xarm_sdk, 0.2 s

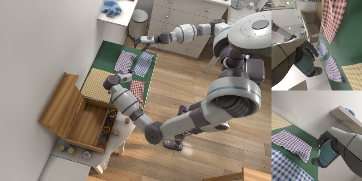R 631 -358 102, 39 2 -92, 92 4 39, 47, tips 21 24 153, 30 92 154, 6 92 154. L 666 -76 103, 32 -81 -49, 94 34 6, 47, tips 21 -25 153, 30 -91 154, 5 -92 154. Base. Camera 440 741 1328, 7 -49 -87, -95 -29 9
right.set_servo_cartesian([630.8, -357.8, 102.3, 157.0, -0.3, 92.5])
right.set_gripper_position(338)
right.move_thumb(21.1, 24.3, 153.0)
right.move_index(30.2, 92.2, 154.4)
right.move_middle(5.7, 91.9, 154.4)
left.set_servo_cartesian([665.6, -76.4, 102.7, 172.4, 60.6, 103.2])
left.set_gripper_position(333)
left.move_thumb(21.2, -24.6, 153.2)
left.move_index(29.8, -91.5, 154.2)
left.move_middle(5.5, -91.9, 154.4)
base.move(0.0, 0.0, 0.0)

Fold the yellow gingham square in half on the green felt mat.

right.set_servo_cartesian([633.2, -354.9, 105.4, 157.5, -0.6, 92.5])
right.set_gripper_position(361)
right.move_thumb(21.3, 23.2, 152.9)
right.move_index(30.1, 93.0, 154.4)
right.move_middle(5.7, 92.6, 154.4)
left.set_servo_cartesian([665.7, -73.4, 106.8, 182.3, 56.4, 117.4])
left.set_gripper_position(354)
left.move_thumb(21.3, -23.4, 153.2)
left.move_index(29.7, -92.2, 154.2)
left.move_middle(5.5, -92.7, 154.4)
base.move(0.0, 0.1, 0.0)
